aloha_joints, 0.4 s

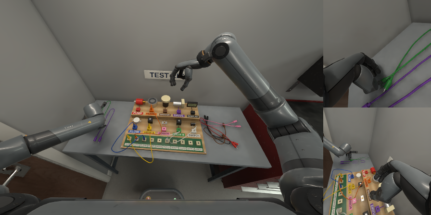R joints 47 49 -22 113 86 -83 19, 542 -77 333, -25 24 -94, 70 72 0, 36, tips 17 20 124, 26 73 125, 6 73 124, -13 40 67. L joints 28 72 -58 104 36 -86 129, 507 446 28, 0 0 -100, -14 -99 0, 22, tips 17 -28 123, 25 -66 124, 6 -66 124, -13 -40 67. Torso joints 751. Base. Head 0 49. Camera 128 0 643, 66 0 -75, 0 -100 0
[0.482, 1.262, -1.020, 1.811, 0.624, -1.503, 2.249, 0.23, 0.017, -0.028, 0.123, 0.025, -0.066, 0.124, 0.006, -0.066, 0.124, -0.013, -0.040, 0.067, 0.819, 0.857, -0.384, 1.972, 1.503, -1.441, 0.333, 0.38, 0.017, 0.020, 0.124, 0.026, 0.073, 0.125, 0.006, 0.073, 0.124, -0.013, 0.040, 0.067, 0.751, 0.000, 0.000, 0.000, 0.000, 0.849]

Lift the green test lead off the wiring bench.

[0.504, 1.229, -1.034, 1.766, 0.618, -1.496, 2.241, 0.23, 0.017, -0.027, 0.123, 0.025, -0.066, 0.124, 0.006, -0.066, 0.124, -0.013, -0.040, 0.067, 0.817, 0.857, -0.384, 1.974, 1.502, -1.441, 0.333, 0.38, 0.017, 0.020, 0.124, 0.025, 0.073, 0.125, 0.006, 0.073, 0.124, -0.013, 0.040, 0.066, 0.752, 0.000, 0.000, 0.000, 0.000, 0.848]
